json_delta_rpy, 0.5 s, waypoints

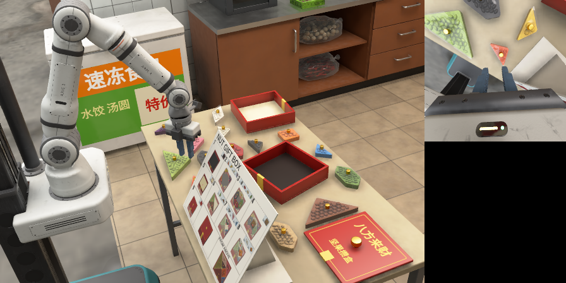R 446 -30 145, 0 0 -100, 69 -73 0, 27. Base. Camera 270 -1252 983, 18 82 -55, 96 -27 -9

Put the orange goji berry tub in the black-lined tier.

{"arm": {"position": {"x": 20.6, "y": -8.0, "z": -49.9}, "rotation": {"roll": 0.2, "pitch": -0.2, "yaw": 6.5}}, "base": {"forward": -0.1, "left": 0.0, "turn_left": 0.0}}
